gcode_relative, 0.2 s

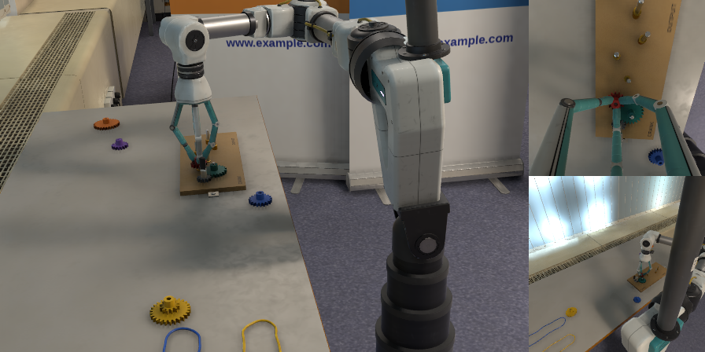R 438 -372 43, 0 0 -100, -92 40 0, 11, tips 0 -14 198, 9 5 198, -10 5 198. Base. Camera 333 1206 720, -3 -91 -42, -100 5 -5

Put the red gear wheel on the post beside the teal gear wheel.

G91 G1 X0.2 Y0.0 Z-6.1 A0.0 B0.0 C0.0 S9.6
